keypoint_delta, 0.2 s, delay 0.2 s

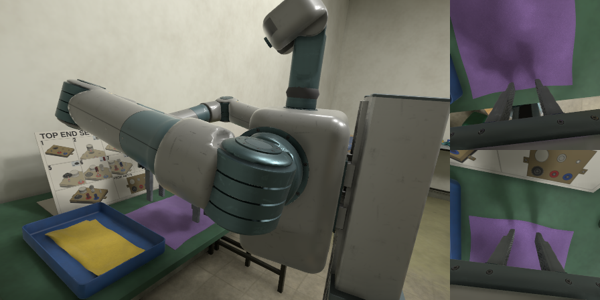R -230 404 902, 0 100 0, 56 0 83, 47. L -45 405 774, 0 100 0, 57 0 82, 47. Base. Camera 448, 2 23 97, 100 -8 0

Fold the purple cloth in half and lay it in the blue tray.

R495518499500500501502500500 L494517495501500500500499501 B500500500
